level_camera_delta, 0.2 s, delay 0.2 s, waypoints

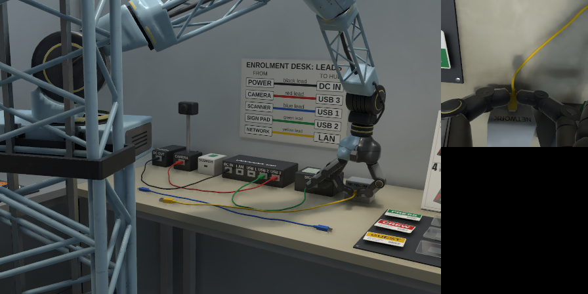R 388 389 1309, -2 100 6, -88 -5 47, 8, tips 0 -18 156, 30 126 156, 0 13 159, -30 126 155. Camera 419, 0 19 98, 100 -2 0

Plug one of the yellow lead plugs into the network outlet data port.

R504500507501499501492t500516491i500501499m500473481r500500500
